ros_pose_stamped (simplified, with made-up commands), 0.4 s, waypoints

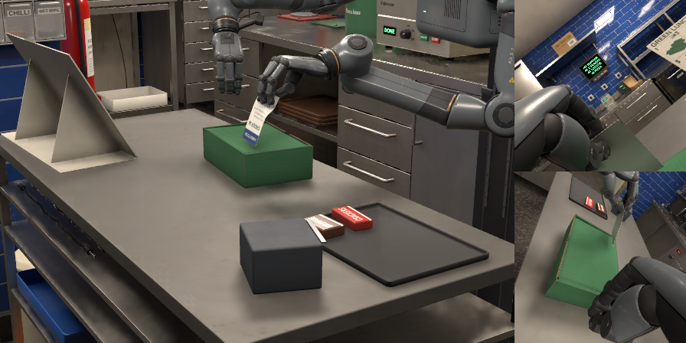R 575 -200 986, 0 0 -100, 25 97 0, 0, tips 16 40 123, 24 51 125, 6 50 124, -13 51 121. L 588 83 1021, 65 7 -76, -76 -5 -65, 0, tips 16 -42 121, 24 -53 124, 6 -53 125, -13 -47 119. Base. Camera 1140 1725 1404, -29 -91 -30, -95 31 -1
right_pose: {position: {x: 0.5747, y: -0.2002, z: 0.9862}, orientation: {x: 0.126, y: 0.992, z: -0.002, w: 0.002}}
right_gripper: {position: 0.0000}
right_thumb: {thumb_x: 0.0163, thumb_y: 0.0403, thumb_z: 0.1231}
right_index: {index_x: 0.0239, index_y: 0.0515, index_z: 0.1248}
right_middle: {middle_x: 0.0056, middle_y: 0.0504, middle_z: 0.1240}
right_ring: {ring_x: -0.0129, ring_y: 0.0513, ring_z: 0.1211}
left_pose: {position: {x: 0.5878, y: 0.0828, z: 1.0210}, orientation: {x: -0.689, y: 0.637, z: -0.229, w: 0.259}}
left_gripper: {position: 0.0000}
left_thumb: {thumb_x: 0.0164, thumb_y: -0.0422, thumb_z: 0.1213}
left_index: {index_x: 0.0240, index_y: -0.0531, index_z: 0.1242}
left_middle: {middle_x: 0.0056, middle_y: -0.0533, middle_z: 0.1251}
left_ring: {ring_x: -0.0126, ring_y: -0.0466, ring_z: 0.1195}
base: {forward: 0.0000, left: 0.0000, turn_left: 0.000}

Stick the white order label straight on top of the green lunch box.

right_pose: {position: {x: 0.5751, y: -0.1996, z: 0.9863}, orientation: {x: 0.126, y: 0.992, z: -0.002, w: 0.001}}
right_gripper: {position: 0.0003}
right_thumb: {thumb_x: 0.0169, thumb_y: 0.0421, thumb_z: 0.1224}
right_index: {index_x: 0.0238, index_y: 0.0500, index_z: 0.1246}
right_middle: {middle_x: 0.0056, middle_y: 0.0497, middle_z: 0.1236}
right_ring: {ring_x: -0.0133, ring_y: 0.0512, ring_z: 0.1212}
left_pose: {position: {x: 0.5760, y: -0.0037, z: 1.0088}, orientation: {x: -0.680, y: 0.631, z: -0.249, w: 0.277}}
left_thumb: {thumb_x: 0.0196, thumb_y: -0.0601, thumb_z: 0.1129}
left_index: {index_x: 0.0231, index_y: -0.0395, index_z: 0.1182}
left_middle: {middle_x: 0.0056, middle_y: -0.0434, middle_z: 0.1201}
left_ring: {ring_x: -0.0130, ring_y: -0.0467, ring_z: 0.1196}
base: {forward: 0.0001, left: 0.0000, turn_left: 0.000}
